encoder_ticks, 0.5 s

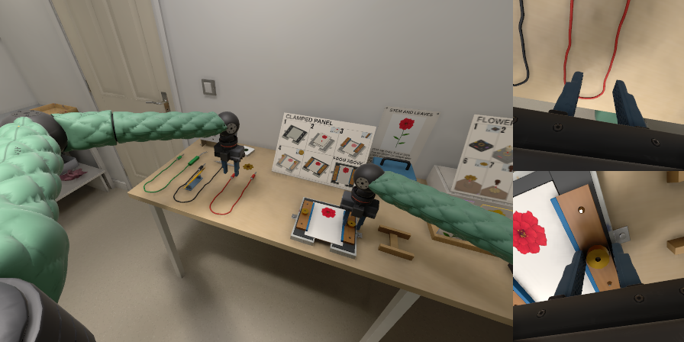R joints 71 31 -83 99 73 -89 -111, 766 -46 48, 0 0 -100, -4 -100 0, 36. L joints 91 65 -100 103 88 -81 -139, 756 443 137, 0 0 -100, 4 -100 0, 41. Torso joints 704. Base. Head 25 35. Camera 144 41 660, 74 35 -58, 42 -91 0
2855,2406,1102,3175,2880,1035,783,36,3084,2784,909,3217,3049,1129,462,41,704,0,0,2048,2333,2447

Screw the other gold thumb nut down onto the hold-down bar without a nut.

2864,2408,1088,3176,2883,1046,590,16,3084,2783,909,3217,3049,1129,463,41,705,0,0,2048,2333,2447
